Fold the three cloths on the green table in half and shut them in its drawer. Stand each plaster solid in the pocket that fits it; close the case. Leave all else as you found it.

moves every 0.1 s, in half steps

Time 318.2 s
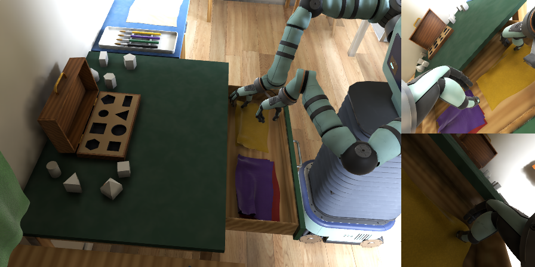C550 R549748507479598501402479506028t513519604i518559605m503559605e608652545 L568715459514599499599486494026t513480604i518441605m504441605e613675388

R503500501e500506496
hold
hold
Rt500502500i500498500m500497500
Rt500504500i500496500m500495500
Ri500496500m500495500
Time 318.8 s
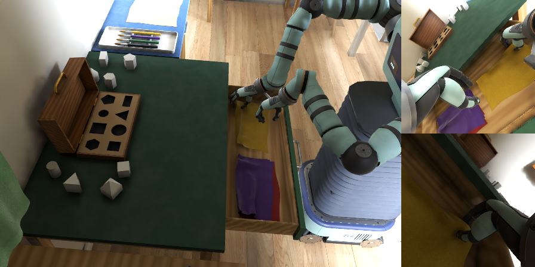C550 R549748508479598501402479506025t513520604i518558605m503557605e608653545 L568715459514599499599486494026t513480604i518441605m504441605e613675388

Rt500504500i500496500m500495500
Rt500503500i500496500m500495500
Rt500503500i500496500m500495500
Rt500503500i500496500m500495500
Rt500503500i500496500m500495500
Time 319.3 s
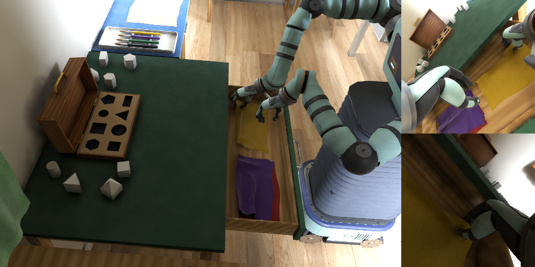C550 R549748508479598501402479506014t513525604i518552605m503550605e608653545 L568715459514599499599486494026t513480604i518441605m504441605e613675388

R503498501t500503500i500496500m500495500
Rt500504500i500495500m500495500
Ri500495500m500495500
Rt499504500i500495500m500494500
Rt499504500i500495500m500494500
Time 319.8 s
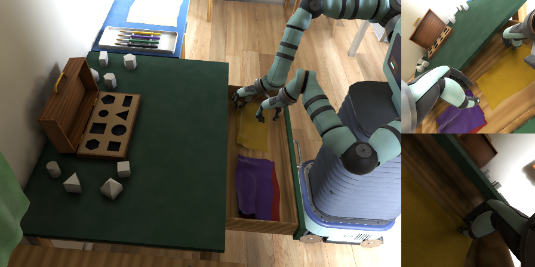C550 R549748508479598501402479506002t513529604i518545605m503543606e608653545 L568715459514599499599486494026t513480604i518441605m504441605e613675388

Rt500504500i500495499
Rt500504500i500494498
Rt500506500
Rt500505500
Rt502518493i498490496m501492496
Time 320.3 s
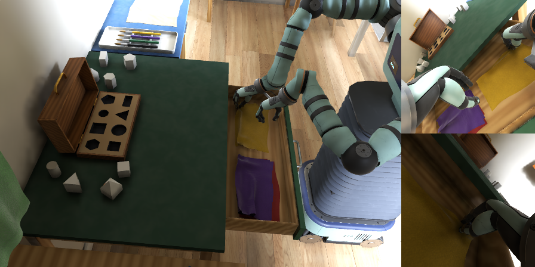C550 R549748508479598502402479506000t513530606i518542605m503540607e608653545 L568715459514599499599486494026t513480604i518441605m504441605e613675388

Rt504534482i497479489m502487492
Rt507543470i496471482m502483489
hold
Ri497472482
Rm502485489
R502498499
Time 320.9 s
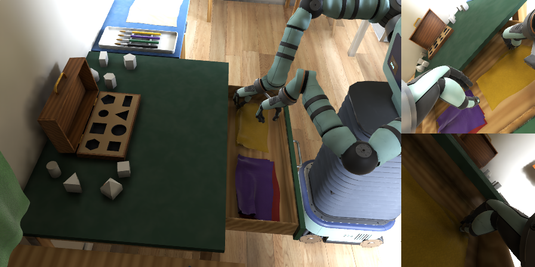C550 R549748508479598502402479506000t513532605i518540605m503538606e608653545 L568715459514599499599486494026t513480604i518441605m504441605e613675388

R500500500
hold
R503498501
hold
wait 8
R500496500501502504500e499496481
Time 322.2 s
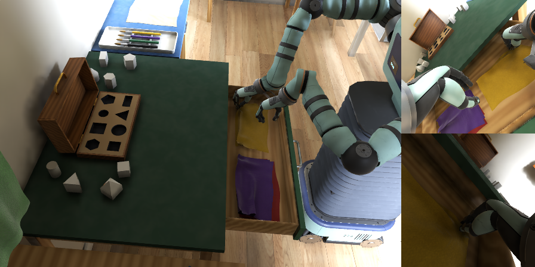C550 R549748508479598502402479506000t513533605i518540605m503538605e608653544 L568715459514599499599486494026t513480604i518441605m504441605e613675388

R498496501502502506500e497492465
R496496501503502507500e498494462
R496496501504504509500e499498464
R494494500504504509500
R494494500505504507500e501506474
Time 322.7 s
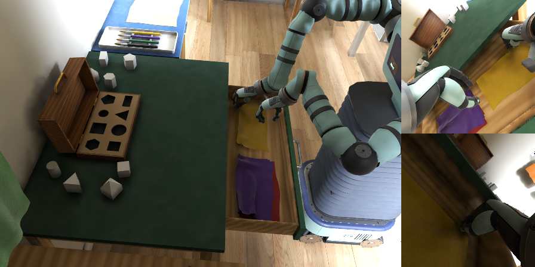C550 R547748508473596505404472508000t513533605i518540605m503538605e608651536 L568715459514599499599486494026t513480604i518441605m504441605e613675388

R494494502503504507500
R496496501504504509500e503506475
R496496501504504509500
R496494500504504509500
R494496502505504509500
